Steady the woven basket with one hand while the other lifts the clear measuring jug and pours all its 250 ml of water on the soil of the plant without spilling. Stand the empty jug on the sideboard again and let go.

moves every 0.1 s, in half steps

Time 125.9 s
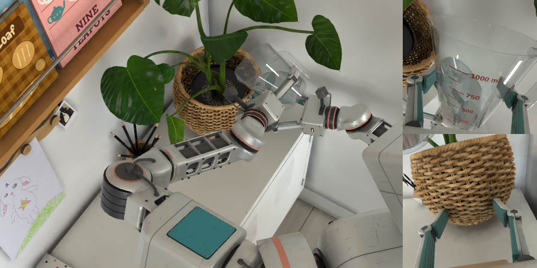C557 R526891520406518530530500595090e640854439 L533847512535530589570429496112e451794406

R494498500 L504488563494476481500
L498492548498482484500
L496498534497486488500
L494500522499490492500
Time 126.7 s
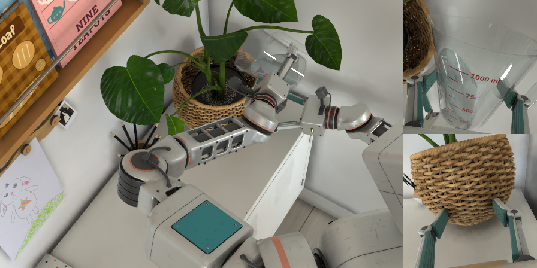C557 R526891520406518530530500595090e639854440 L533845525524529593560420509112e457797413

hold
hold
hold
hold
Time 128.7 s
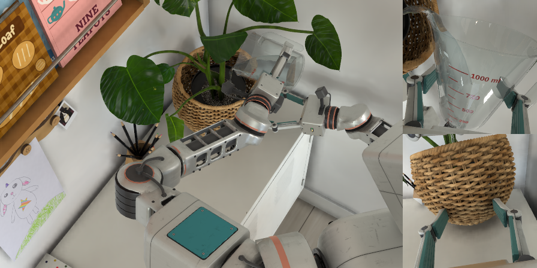C557 R526891520406518530530500595090e639854440 L533846525530526592543410511112e455803409

L497500499499500492500
R494500500 L497500499e497500499
L498500501500500494500e497500499
L498502501500500494500
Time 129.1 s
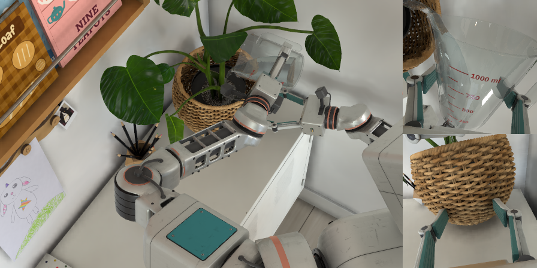C557 R526891520406518530530500595090e639854440 L532846525531525592539409512112e455804409

L498500501499500492500
R492498501 L496500500499500492500
L496500500499500492500
L496502500499500492500
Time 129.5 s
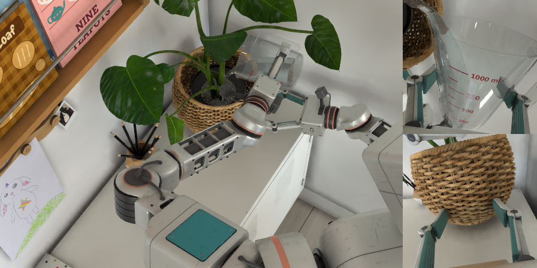C557 R526891520406518530530500595090e639854440 L532846525532524592535407512112e454805408

L496502500499500492500
L498500501499500492500
L496500501499500492500
L496500500499500492500
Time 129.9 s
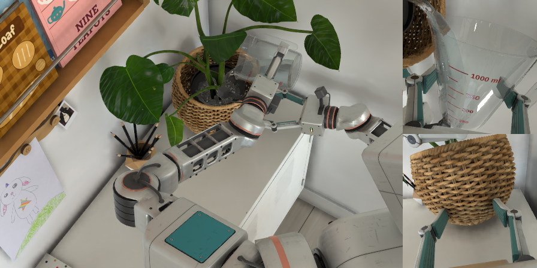C557 R526891520406518530530500595090e639854440 L532847525533523591530406513112e454807407

R494500500 L496500500498500490500
L496500500498500490500
L496500500498500490500
L496502500498500490500
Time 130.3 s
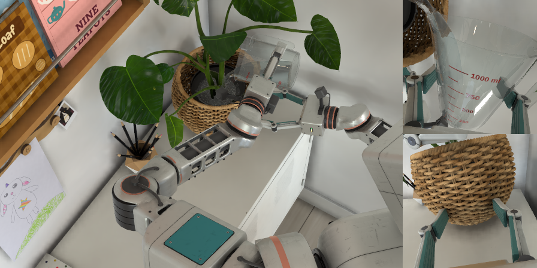C557 R526891520406518530530500595090e639854440 L531847525534522591525404514112e453809406

L494500500497500488500
L494500502498500486500
L492502501498500486500
L494502500498500484500
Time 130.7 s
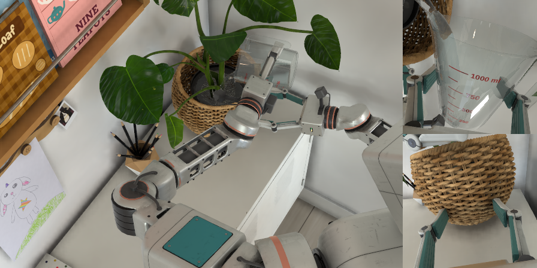C557 R526891520406517530530500595091e639854440 L530847525536520591517403515112e453812404

R492500501 L492500501498500484500
L494498500497500482500
L492498501497500482500
L492494501496500480500
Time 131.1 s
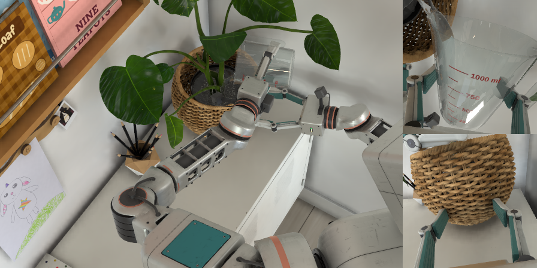C557 R525892520406517530530500595091e638854440 L529847525538518591507402517112e453816402

R494498500500500500500 L492490501498500479500
L492486501498500479500
L494488500497500482500
L494486502498500484500
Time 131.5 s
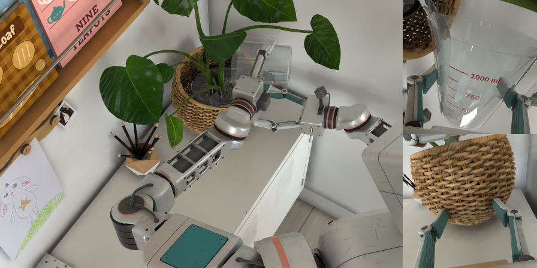C557 R525892521406517530530500595091e638854440 L528845525540515590497402518112e453819400

L494488502498500486500
L494492502499500487500
L496494500
L497496499500500496500
